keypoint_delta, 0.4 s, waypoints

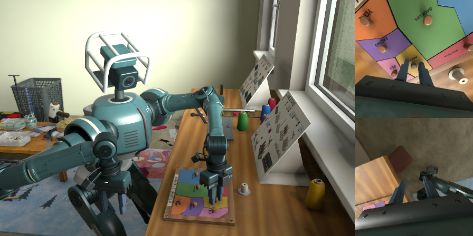R -201 573 722, 0 100 0, -97 0 24, 46. L 120 649 857, 1 100 0, 79 -1 61, 25. Base. Camera 676, -1 37 93, 100 2 0

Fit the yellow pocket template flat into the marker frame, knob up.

R500500500500500500500500500 L501468504516500513480499485 B500500500
